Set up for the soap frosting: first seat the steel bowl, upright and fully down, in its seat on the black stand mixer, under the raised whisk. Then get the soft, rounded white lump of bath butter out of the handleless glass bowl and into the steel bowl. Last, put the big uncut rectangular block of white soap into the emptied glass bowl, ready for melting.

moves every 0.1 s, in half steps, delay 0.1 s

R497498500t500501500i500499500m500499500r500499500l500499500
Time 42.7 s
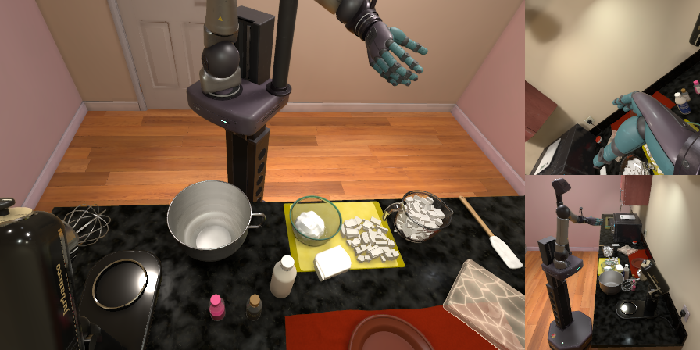C548 R593574403585525454452500412096t515488623i521606624m504606625r487607622l472604602e483525453

R490504499500502503500t500512501i500488501m500488500r500488500l500491505
R480512498502504507500t500511501i500487501l500492504
R462526494502506513500t500515501i500486501m500488500r500489500
R443538490502510521500t500506500i500495500l501496502
R426552485504512528500t500506500i500495500m500495500r500495500l500495502e479496513
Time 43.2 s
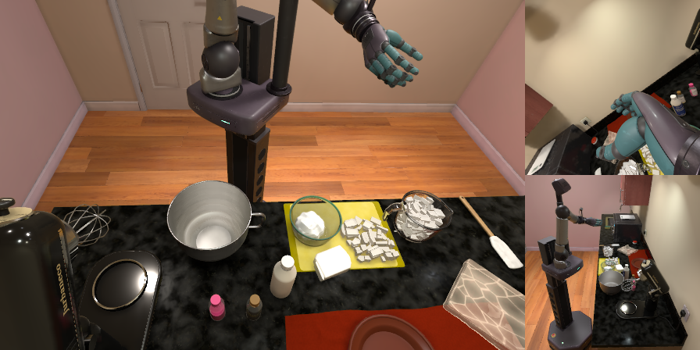C548 R590577402583529452451499413075t515502624i521591626m504593625r488594622l472594607e482525454

R410564481504516537500t500503500m500495500r500495500e479496513
R400574477505518541500t500506500i500499500m500499500r500495500
R393578476506520544500t500515500i500494500m500497500
R392578478504522545500t500506500i500497500r500499500
R392580478504522545500t500497500i500500499m500498500
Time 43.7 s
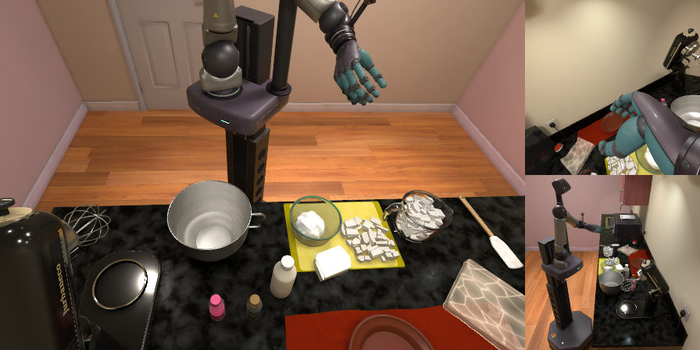C548 R571591398567550445443487419059t515513625i521585626m504589625r488588622l472590609e478524458

R393580476504522545500i500503500
R395580475506522544500
R395580475507522545500t500497500
R396580476506522547500
R396582476506522547500
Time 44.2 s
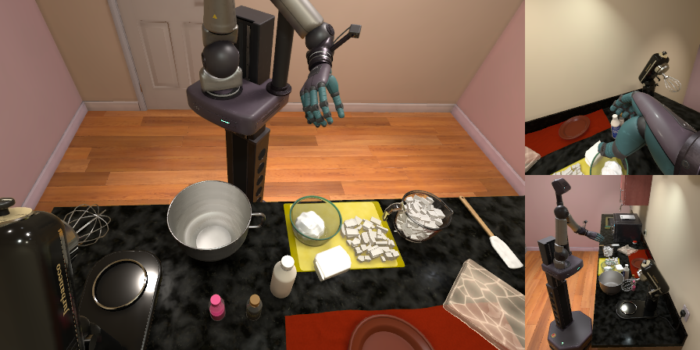C548 R548609392539569439438471428066t515507625i521587625m504587625r488588622l472590609e479525455

R396582476504522545500
R395584475504522545500
R395584475504522545500
R395586475504520545500
R397588475506520544500
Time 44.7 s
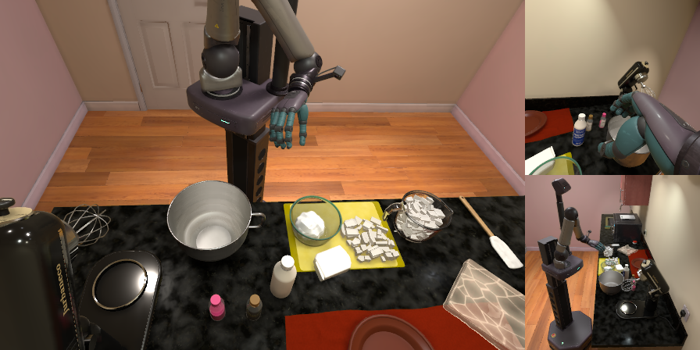C548 R526626387505578438440453436066t515506625i521587626m504587625r488588622l472590609e485529440

R397590475506520544500
R399590476506522544500
R405586479504520542500
R415578480504518537500
R432564485502514530500
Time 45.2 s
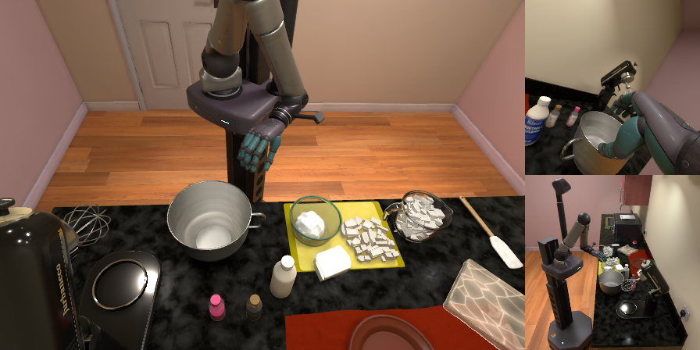C548 R505644381473577442448438442066t515506625i521587626m504587625r488588622l472590609e495541419

R447548489502512524500
R466532495e526536475
R482516499500504508500
hold
hold
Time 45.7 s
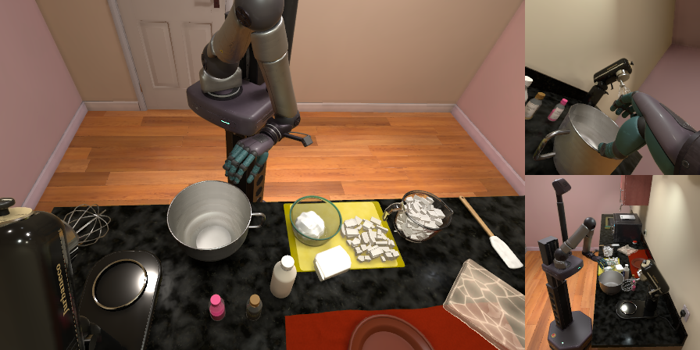C548 R496652379459573445453432444066t515506625i521587626m504587625r488588622l472590609e501552409

hold
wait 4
R499506504t500504500i500495500m500495500r500495500l500496500
R499514504
R500526503t500504500m500495500r500495500l500496500
R499536501t500504500i500495500m500495500r500495500l500496500
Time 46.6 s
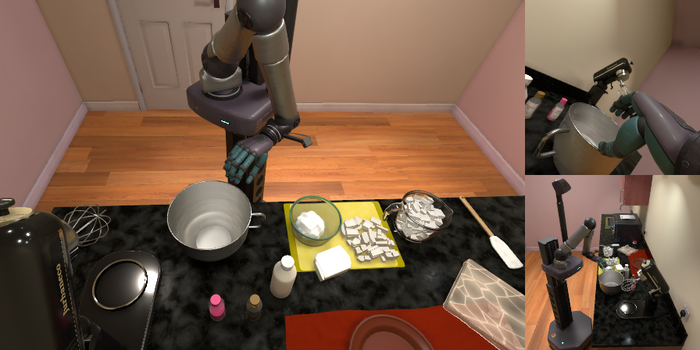C548 R496654379459573445453432444059t515509625i521583626m504583625r488584622l472586609e502553408

R497546500t500504500i500495500m500495500r500495500l500495500e536542479
R494552500t500504500i500495500m500495500r500495500e546542486
R494554500t500504500i500495500m500495500r500495500l500496500e548544487
R494552497t500504500i500495500m500495500r500495500l500496500
R494550497t500504500i500495500m500495500r500495500l500495500
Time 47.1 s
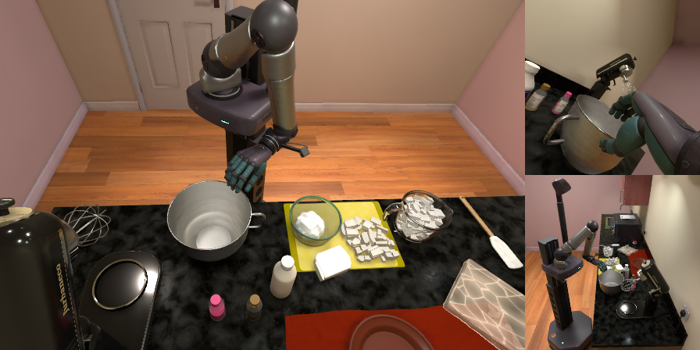C548 R495663379459573445453432444047t515515625i521576626m504576625r488577622l472579609e509561405

R491548497t500504500i500494500m500495500r500495500l500496500
R491544497t500505500i500494500m500495500r500495500l500495500
R493538499t500505500i500494500m500495500r500495500l500495500
R494530497t500505500i500494500m500495500r500495500l500495500
R496522499t500505500i500494500m500495500r500495500l500495500
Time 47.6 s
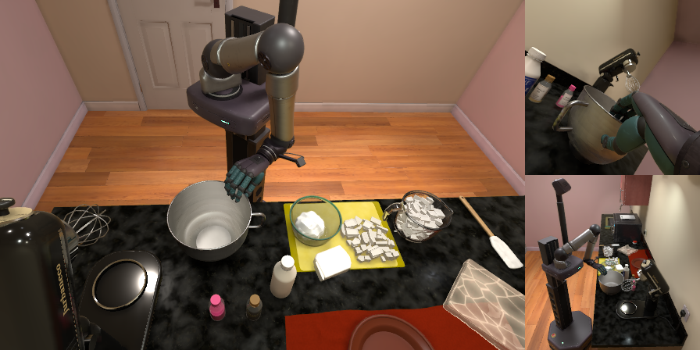C548 R494673378459573445453432444032t515521625i521568626m504568625r488569622l472572609e514570400

Rt500505500i500494500m500495500r500495500l500495500
Rt500505500i500494500m500495500r500495500l500495500
Rt500505500i500494500m500495500r500495500l500495500
Rt500506500i500494500m500495500r500495500l500495500
Rt500506500m500495500r500494500l500494500
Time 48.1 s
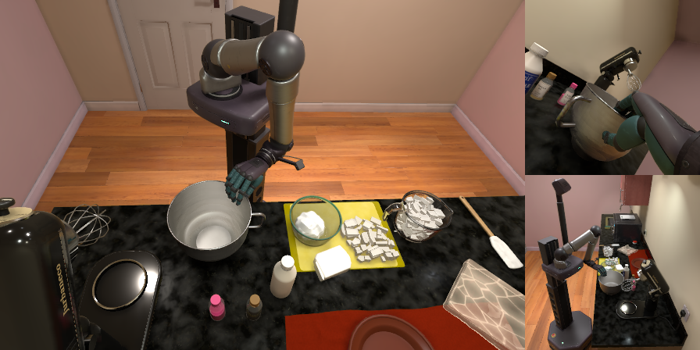C548 R494675378459573445453432444017t515528625i521559626m504561626r488561622l472565609e515573399

Rt500500499i500499499m500494499r500494500l501500500
Rm500494500r500494500l500501500
R500500503500500500500m500495500r500494500
Rm500496500
Rt501513497i500493498m500499498l500498500
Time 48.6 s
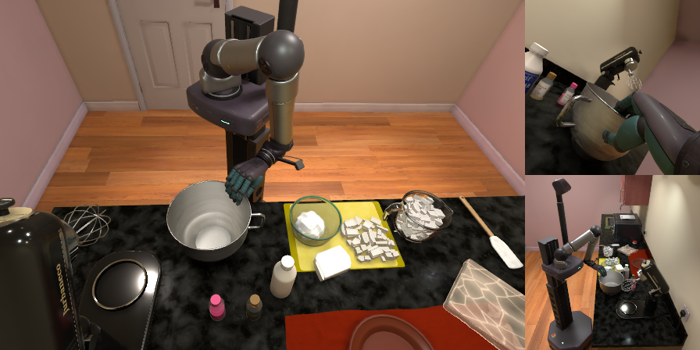C548 R494675377459573446453432444013t516528624i521559625m504553626r488553622l472564610e514573399

Rt502525492i499487495m500497497
Rt503533487i499482493m500495496l501497499
Rl501496499
Rm500496498r500499500
Rt502530487l500498500
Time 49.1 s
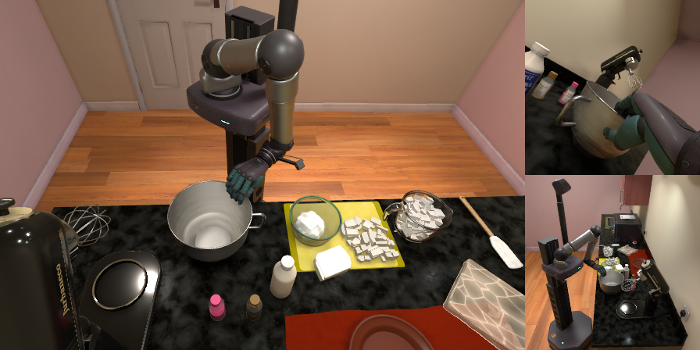C548 R494675378460574446452433443002t516534623i521553623m504549622r488551622l473562609e514573399

hold
R497494503i499488495l500498500
hold
R497492503
R497494503
hold
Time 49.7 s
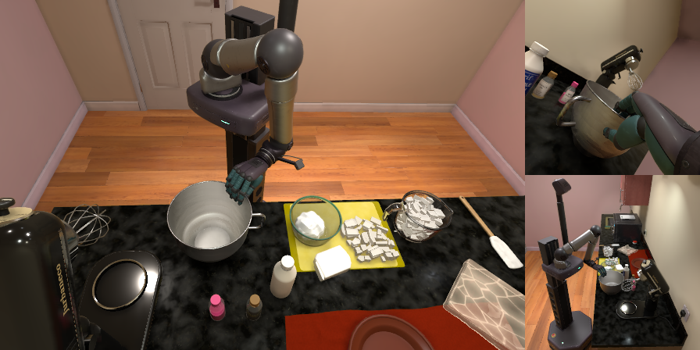C548 R494675377460575447452433443002t517534624i522553623m504548622r488551622l473562609e514572399

hold
R500490503
R499482501
R496472502
R494464500496500504500t501530486i498489496l499497499
R491458497
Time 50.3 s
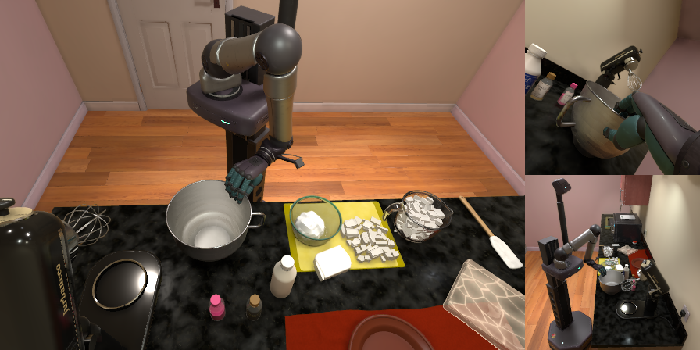C548 R493673377460575447452434443002t517534624i522553623m504548622r488550622l473562609e513570400

R490448496495500506500
R487448496
R486452495493500507500t501530486i499486494m501497498l500499500
R486462495
R487470493
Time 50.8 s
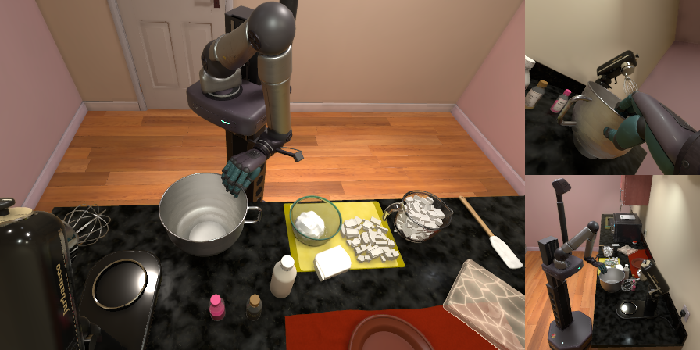C548 R491664376459573446453432444002t517534624i520554624m504548622r488550622l472561609e508562403

hold
Ri500488495
hold
hold
hold
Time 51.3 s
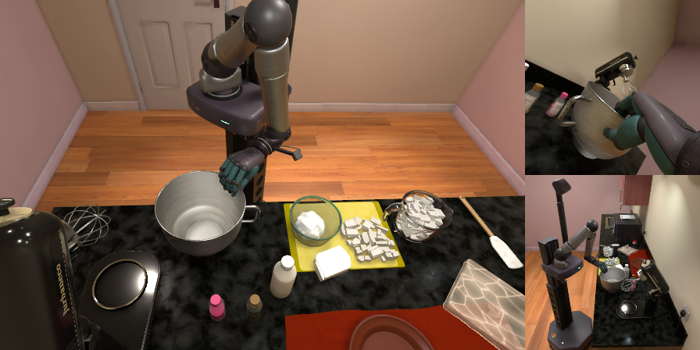C548 R490662375459573446453432444002t517534624i521553624m505548622r488550622l473561609e506559405

hold
hold
R500498506496500504500
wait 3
R500494503t500530486i499489496
hold
R499494501
R489496495
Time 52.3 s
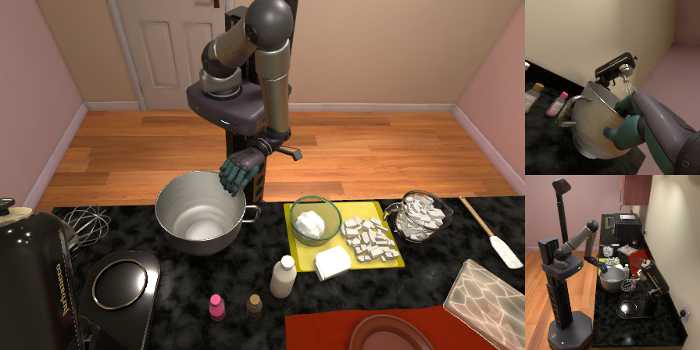C548 R490662375458573445454431444002t516534624i521554624m505548622r488550622l473561609e507559404

R476496488
R455496474
R437494462496502504500
R418494447
R403494439495502506500
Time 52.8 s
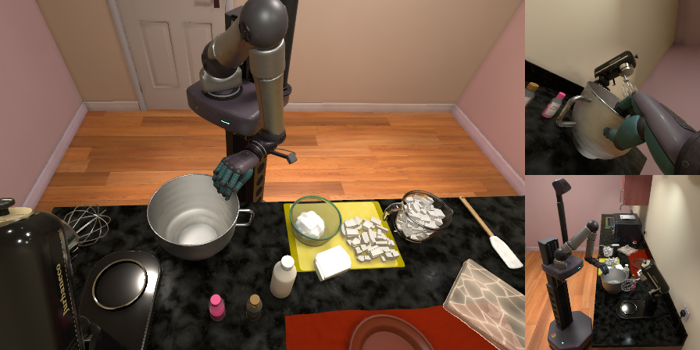C548 R484662371458573445453431444002t516534624i521554624m505548622r488550622l473561609e503559403

R395496434495502506500
R392496431495502506500
R390494430
R389494428495502506500
R392494431
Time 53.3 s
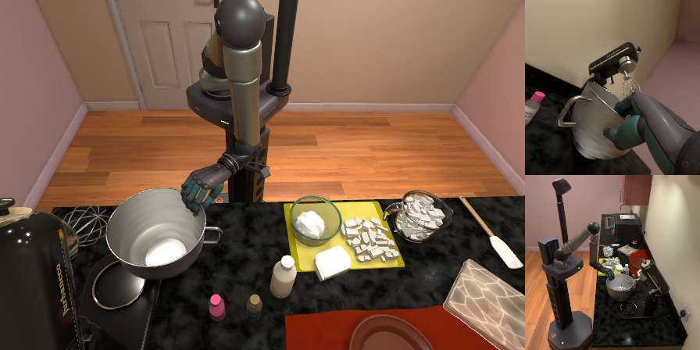C548 R464662357457572446453430445002t516534624i521554624m505548622r488550622l473561609e491558400

R398496434495502506500
R409496442
R425498451
R444498466496502504500
R464500480
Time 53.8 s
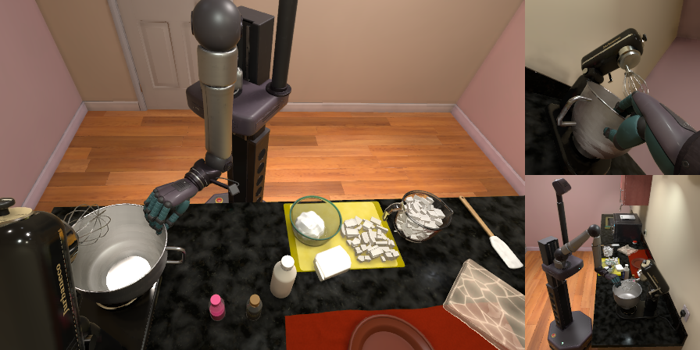C548 R443663343455571446453430446002t516534624i521554624m505548622r488550622l473561609e481559397

R480498489
R491496497496500504500
hold
R500494503
hold
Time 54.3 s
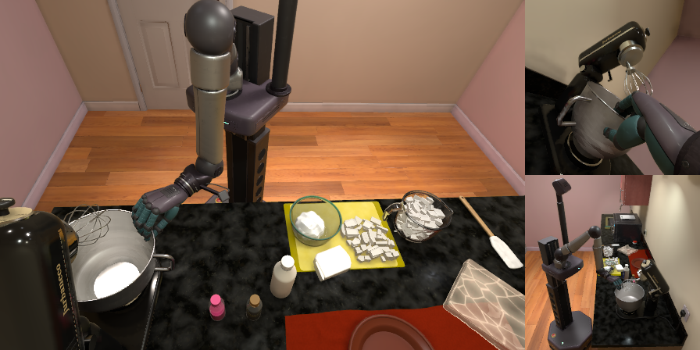C548 R439663340455571446453429447002t516534624i521554624m505548622r488550622l473561609e479560396

hold
R502498504
R502502504497500506500t499531485l500498500
R502506504
R502508504
R503506506
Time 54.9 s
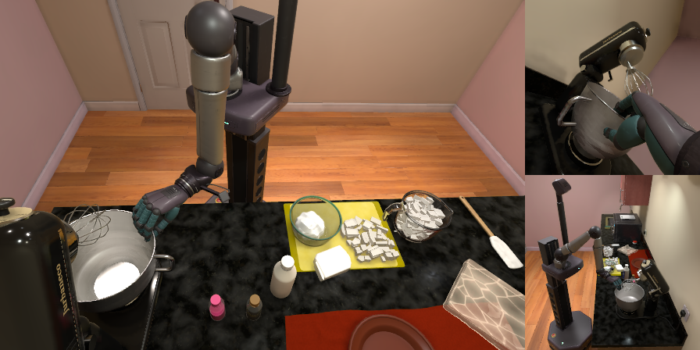C548 R439664340454571446454429447002t516534623i521554624m505548622r488550622l473561609e479561396

R506502508
R509500511
R509498511
R506500508497500503500
R500502503500500500500
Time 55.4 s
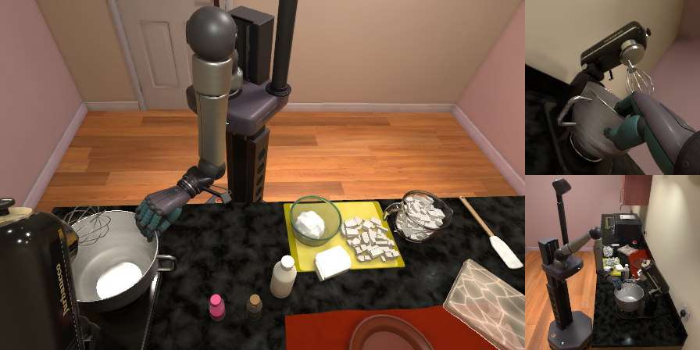C548 R440666341454571446454429447002t516534623i521554624m505548622r488550622l473561609e479562395

R493502499501500499500
R489500495504500496500
R484496493503500494500
R484494493504500493500
hold
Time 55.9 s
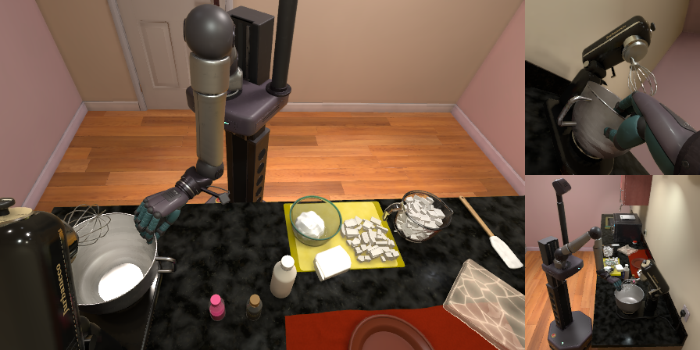C548 R439667340457574448451433444002t516534623i521554624m505548622r488550622l473561609e478561395

hold
R499494501
hold
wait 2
R500498503500500500500t499516494i499494498m500498499l500499500
Rt499500500i500499500m500499500l500500501
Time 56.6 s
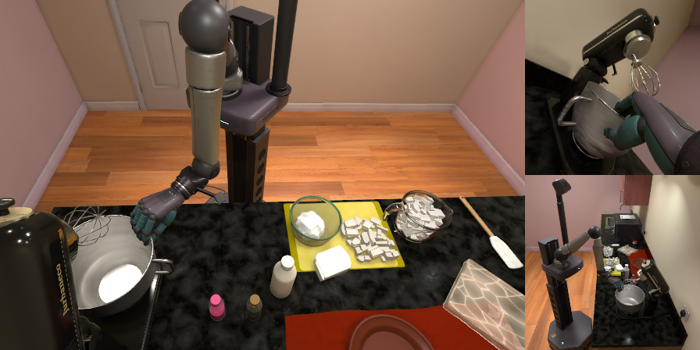C548 R438667339459576450449435443002t516534623i521554624m505548622r488550622l473561609e476560396

Rt500498500i500502500m500502500r500502500l500502500
Rt500496500i501504500m500505500r500505500l500503500
Rt500493500i500510500m500514502r500511500l500506499
Rt499492500i500512500m500515502r500516501l500507500
Rt499496501i500509501m500512502r500512500l500505500
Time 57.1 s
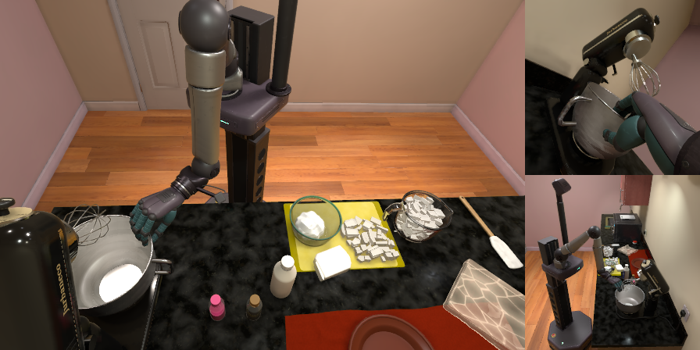C548 R438667339460577450449436443012t516529624i522559625m505554623r488555622l473565609e476559397

Rt499500501i500503501
Rm499503501r500502499
Rt500502500
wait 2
R500490506t500489500i500511500m500511500r500511500l500511500
R503480506t500477500i500523500m500523500r500521500l499522499
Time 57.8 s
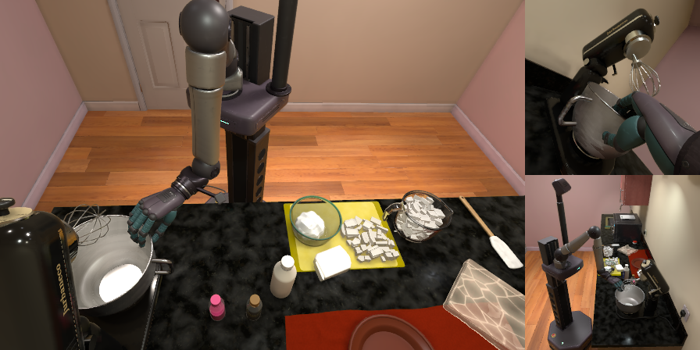C548 R438667339459576450449435443025t515527624i521567626m504567625r488567622l473569609e476560396

R506464508t500470500i500530500m500530500r500528500l498527496
R509454511m500521500l500519496
R515440514m500511499r500513500
R522430515
R537430519501502496500r500502500
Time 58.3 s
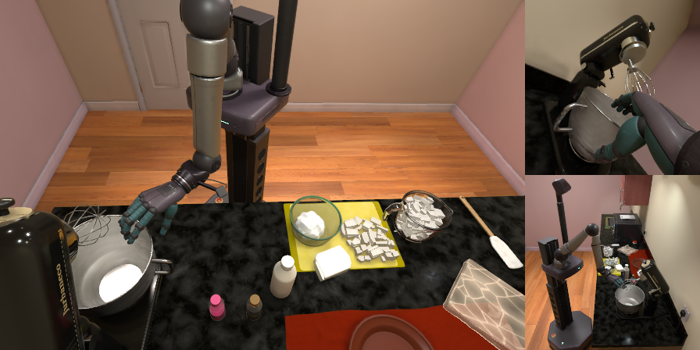C548 R439661340459576450449435443086t515496625i521598626m504597625r488597622l472598606e477554401

R556438522503504494500l500502499
R579454527505508491500
R598470530508508488500
R616486532510510487500
R630500534511512483500
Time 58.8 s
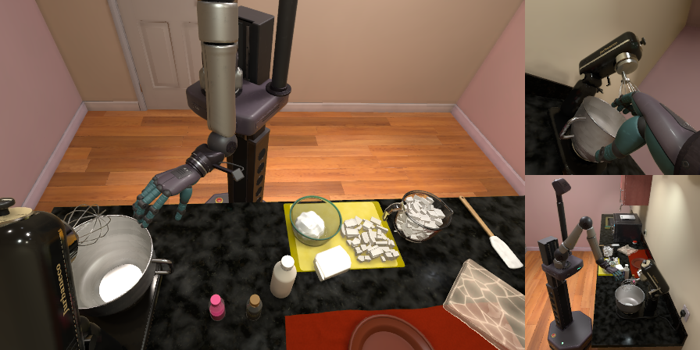C548 R451649344461579453445439443088t515495624i521598626m504598625r487599622l473598606e482542414

R637508536511514483500
R640512536512514481500
R638512537512514481500
R640514538512514481500
R640514538512514481500
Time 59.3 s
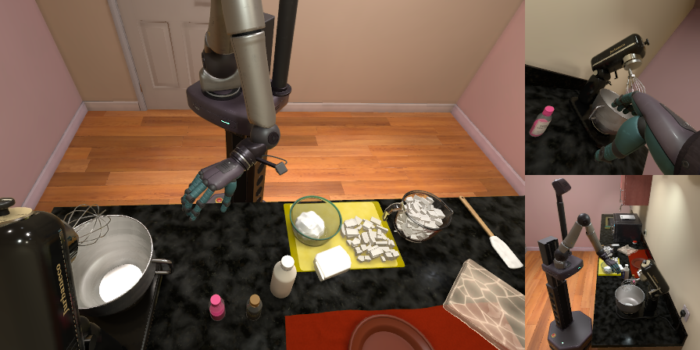C548 R479651351467587462433450445088t515495624i521598626m504598625r487599622l473598606e490540418

R641516537512512481500
R640516536512512481500
R638516537512512481500
R637520536512514481500
R635524537512514481500
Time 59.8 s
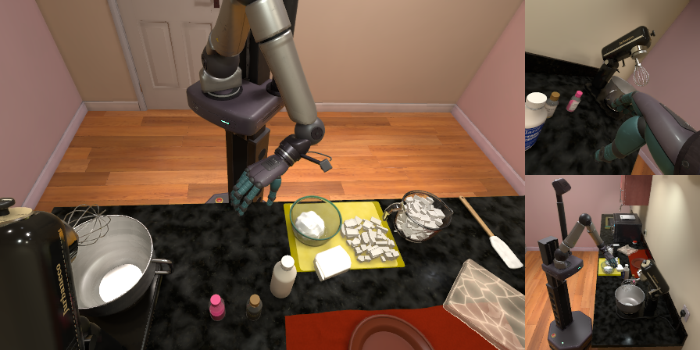C548 R507654359476593472423464448088t515495624i521598626m504598625r487599622l473598606e498544417

R633534534512514481500
R630544534512514481500
R624558532512514481500
R614566531512512481500
R598570527511512483500
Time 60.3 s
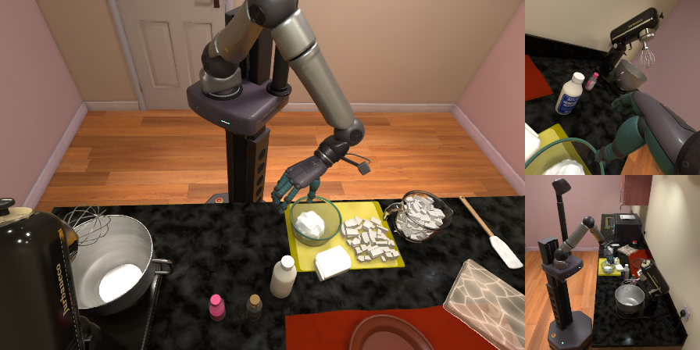C548 R535662366485597482414479454088t515495624i521598626m504598625r487599622l473598606e509553411

R583566523508510486500
R561556517505508489500
R544542511505506491500
R526526508
hold
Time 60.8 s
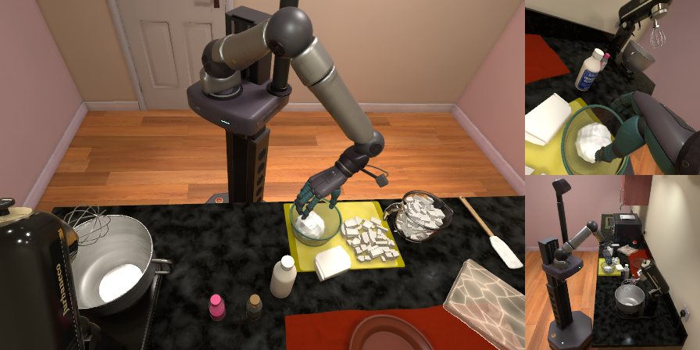C548 R552675370493599489409489459088t515495624i521598626m504598625r487599622l473598606e518565407

hold
hold
hold
R499506501
R499516501
R497532503e514520497
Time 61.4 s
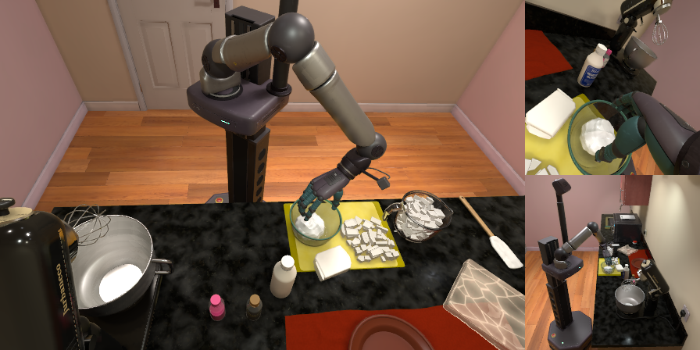C548 R554677370495599490409491460088t515495624i521598626m504598625r487599622l473598606e519567406

R497544503e518528495
R497554503
R497560500
R497562500
R499560501
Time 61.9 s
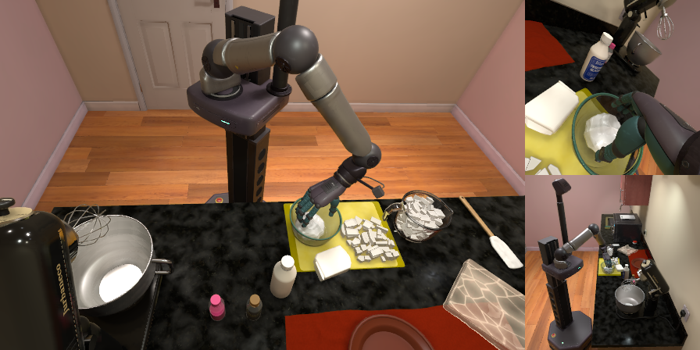C548 R554687370494599490409491460088t515495624i521598626m504598625r487599622l473598606e522573405

R499552501
R499544501
R499532501
R500522503m500500501
R500512503
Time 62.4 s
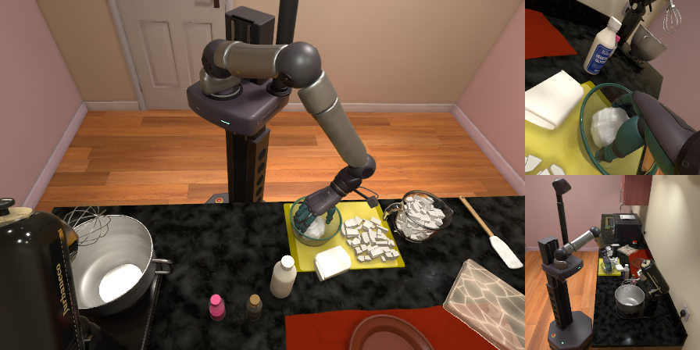C548 R553697370494599490409491460089t515495624i521598626m504599625r487599622l473598606e525580403

Rm501499501
Rr500499500
hold
hold
R499500501500500497500t500511500i500489500m500488500r500488500l500489503
hold
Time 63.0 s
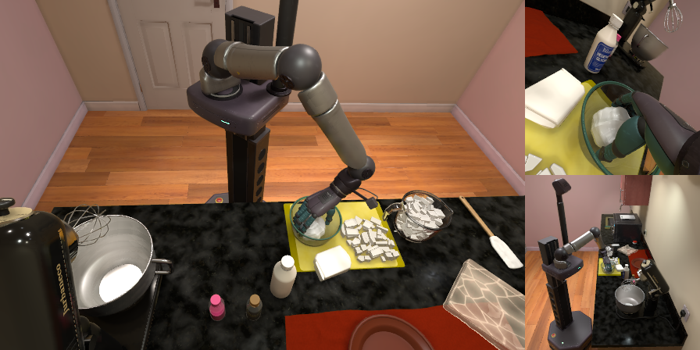C548 R553698370494599490409491460088t515496625i521598626m505599625r487599622l473597606e526581403

Rt500510500i500490500m499488500r500488500l500488502
R496500502t500511500i500490500m500488500r500488500l499498500
Rt500503500i499500500m500499500r500496500l499502499
R496500502t500512500i499496500m500498500r500497500l499503499
R496500502t500520499i499492499m500496499r500497500l500500499
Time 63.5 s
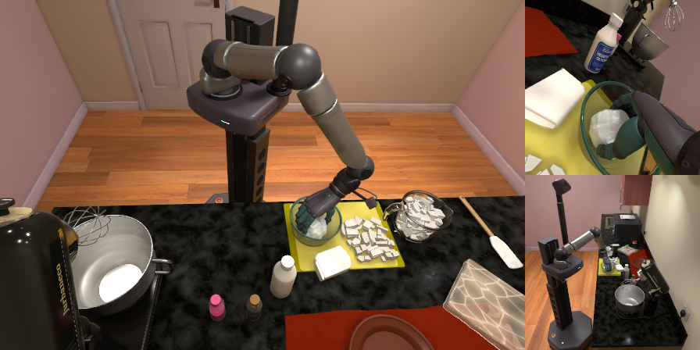C548 R553698370495599490409492459070t516503624i521587626m504588625r487586622l472586610e525581402

Rt500524498i500489499m500493499
R494500500t500521498i500489499m500493499r500495500l500498500
Rt500520497i500489499m500491499r500492500l500495500
Rt500519497i500489499m500491499r500491500l500493500
Rt500518497i500489499m500491499r501491500l500494500
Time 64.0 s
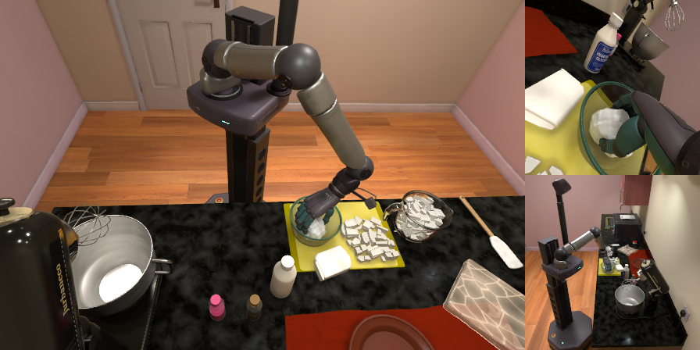C548 R553698370495599490409492460051t517516624i521580625m504583625r487583622l473582609e525581402

R499500501m500492499r501492500l500495500
Rt499511499i500493500m500494500r501493500
Rt499507499i500496500r500498499l500497500
Rt499505500i500497500r500498499l500497500
R500498503t499509499i500495499m500495500
R500496503t499511499r500498500
R500488503t499512498i500494499
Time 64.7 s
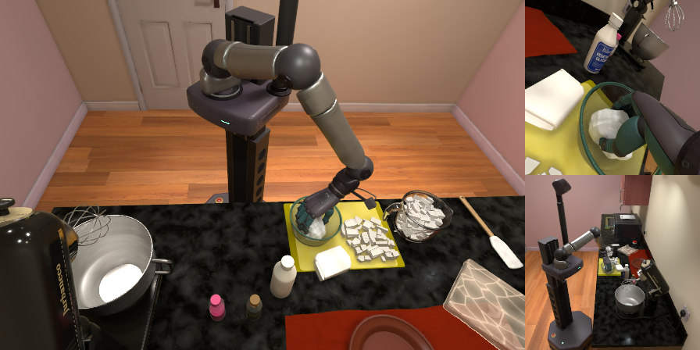C548 R553698370495599490409492460047t517516624i521576625m504578625r487579622l472575609e525581402

R499480501t499512498
R499466501t499512498m501495499l500498500
R499452501i500494499
R499436501
R499424501m500495499e485450516
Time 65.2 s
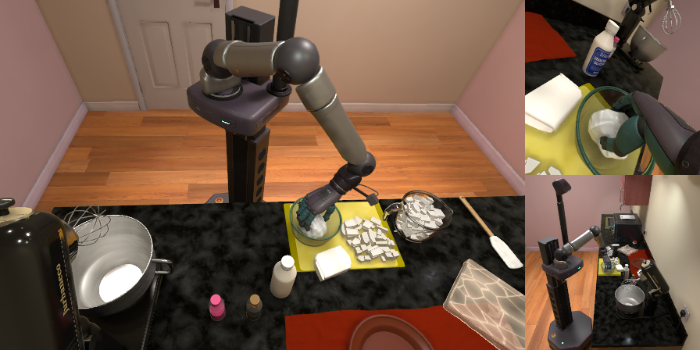C548 R553693370495599490409492460042t516519624i521575625m504577625r487579622l472573609e523578403

R499416501l500499500
R499414501t500511499
R499418501
R499428501m500496499
R499440501t500511498i500494500m500495499l500499500
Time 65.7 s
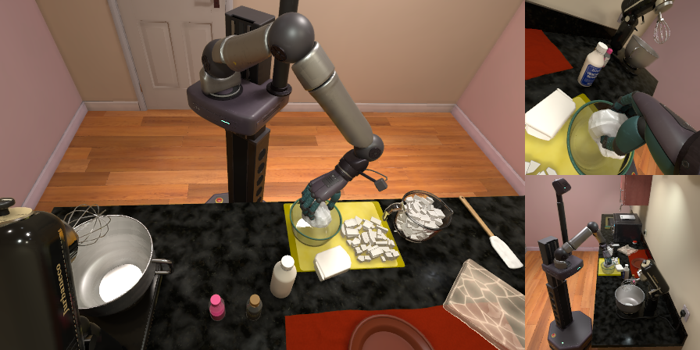C548 R553677370495599490409492460040t516520624i521574625m504576625r487579622l472572609e519567406

R500454503l500498500
R500466503m500495499
Rt499511498i500494499m500495499l500498500
Rm500495499
hold
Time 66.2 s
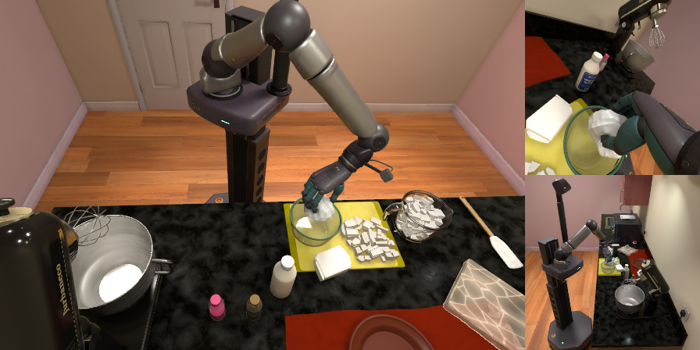C548 R553669370495599490409492460036t516522624i521572625m504574625r487578622l472570609e516562408

Ri499494499m500495499r500498500l500499500
Rt500510498
hold
Rr500498499l500499500
Rt500510498i500495499
hold
R496494502t500510498m500496499
R490486499497504500500i500495499
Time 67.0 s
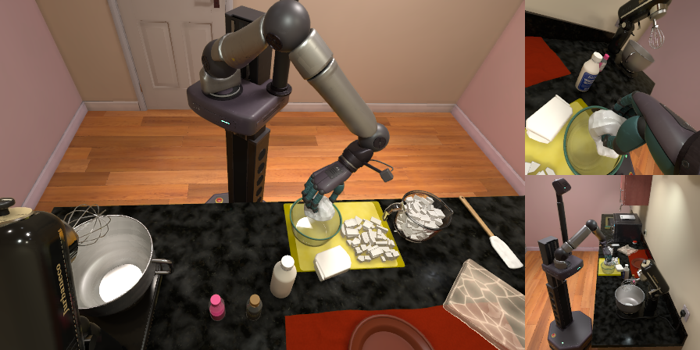C548 R553669370495599490409492460033t516523624i520571625m504572625r487576621l472568609e516562408

R484472496493510502500t500510498
R476454491489516503500
R467440488485524505500i500495499l500499500
R458424483479530505500m500496499
R451414479475536504500
